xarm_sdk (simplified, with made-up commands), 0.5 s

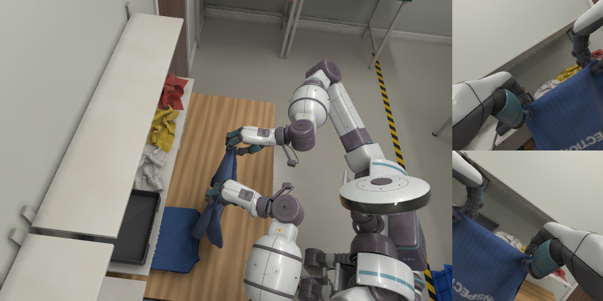R 647 -97 1207, 54 5 -84, 84 8 54, 2, tips 26 51 151, 29 74 154, 6 71 153. L 647 110 1206, 53 -5 -84, -84 6 -54, 1, tips 21 -50 151, 30 -72 154, 5 -72 154. Base. Camera 544 615 2194, 11 -58 -81, -96 -27 7
right.set_servo_cartesian([647.4, -97.2, 1207.5, 147.4, 0.1, 95.3])
right.set_gripper_position(12)
right.move_thumb(26.0, 50.7, 151.2)
right.move_index(29.4, 74.4, 154.4)
right.move_middle(6.3, 71.3, 153.3)
left.set_servo_cartesian([646.9, 109.7, 1205.6, -147.6, -0.4, -94.5])
left.set_gripper_position(8)
left.move_thumb(20.7, -50.5, 151.1)
left.move_index(30.2, -72.0, 154.1)
left.move_middle(5.4, -71.8, 153.9)
base.move(0.0, 0.0, 0.0)

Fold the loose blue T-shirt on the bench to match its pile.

right.set_servo_cartesian([647.1, -97.8, 1207.8, 147.2, 0.1, 95.4])
right.set_gripper_position(0)
right.move_thumb(23.9, 68.5, 144.1)
right.move_index(29.3, 58.8, 148.7)
right.move_middle(6.2, 66.1, 151.3)
left.set_servo_cartesian([646.7, 109.4, 1205.9, -147.7, -0.3, -94.4])
left.set_gripper_position(0)
left.move_thumb(24.0, -68.4, 144.2)
left.move_index(29.4, -57.0, 148.2)
left.move_middle(5.9, -65.4, 150.4)
base.move(-10.0, -5.0, 9.2)
